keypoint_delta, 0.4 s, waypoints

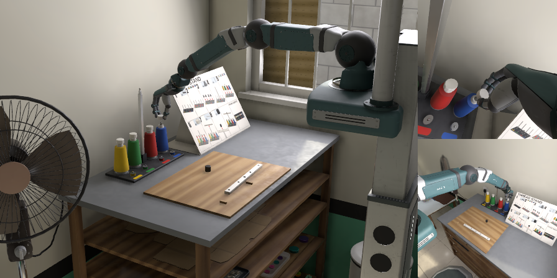R -185 680 2158, -8 100 0, -72 -5 69, 20, tips 15 29 124, 24 65 125, 6 63 125. Base. Camera 846, 0 34 94, 100 0 0

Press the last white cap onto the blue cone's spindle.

R500520500488500511511502488t503527491i498485495m500489495 B500500500
